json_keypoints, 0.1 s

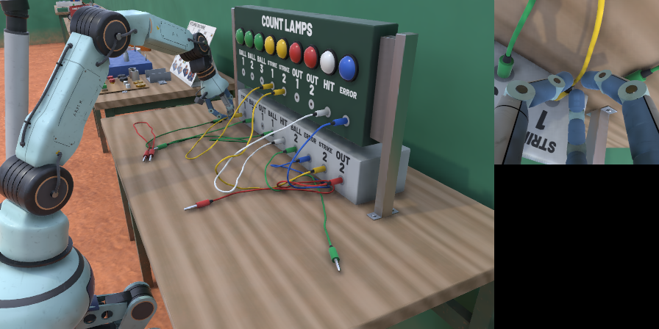R 565 282 45, 40 -2 -92, -9 99 -6, 11, tips 0 -13 147, 12 7 147, -12 7 147. Base. Camera 113 -923 473, 35 83 -43, 91 -41 -3
{"arm": {"points": [516.6, 283.8, 154.7, 566.1, 266.2, 45.8, 563.3, 297.1, 43.9], "thumb": [0.0, -13.0, 147.4], "index": [12.1, 7.0, 146.9], "middle": [-11.7, 6.8, 146.9]}, "base": [0.0, 0.0, 0.000]}

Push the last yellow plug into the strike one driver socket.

{"arm": {"points": [516.6, 284.1, 154.7, 565.9, 269.9, 45.5, 563.7, 294.0, 44.1], "thumb": [0.0, -12.5, 146.9], "index": [7.1, 4.0, 147.0], "middle": [-6.7, 3.8, 147.0]}}
